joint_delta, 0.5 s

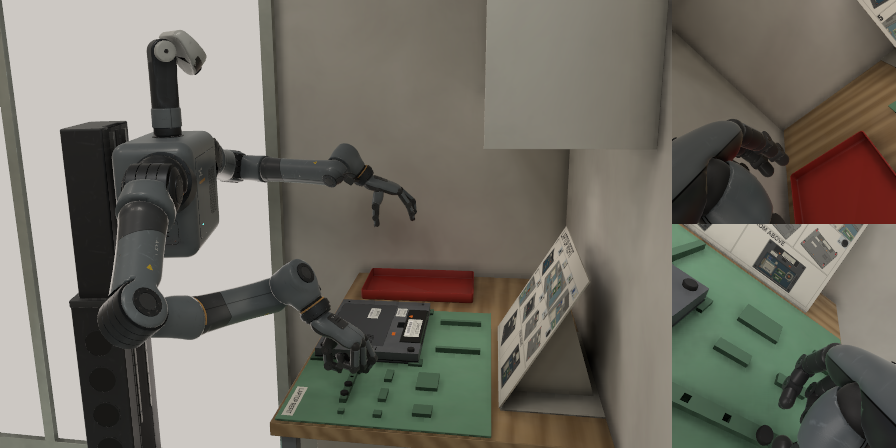R joints -1 59 -42 131 2 -76 83, 439 -238 40, 0 0 -100, 94 -34 0, 13, tips 17 26 107, 26 66 109, 6 44 75, -13 41 66. L joints -1 77 -6 119 45 -52 39, 573 400 215, 18 6 -98, -98 1 -18, 85, tips 17 4 124, 28 -97 125, 6 -98 125, -17 -97 121. Torso joints 683. Base. Camera 453 -1560 666, -2 97 -23, 100 2 -3

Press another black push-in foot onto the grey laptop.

R498487486473481519504499t500500500i500500500m500500500r500500500 L499500501500500500500499t501500500i500499500m500500500r499499500 B500500500
